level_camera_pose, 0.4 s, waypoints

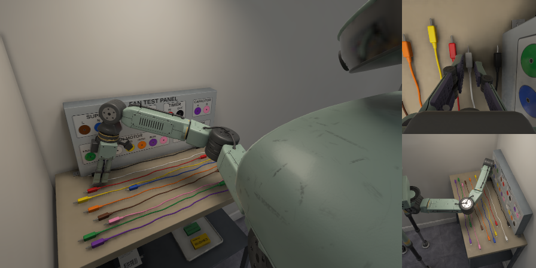R -325 492 589, -26 96 -13, -47 0 88, 19. Base. Camera 529, 3 46 89, 100 -7 0
R419623397474596487453500588019 B500500500

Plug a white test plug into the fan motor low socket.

R419626397474596487453500588019
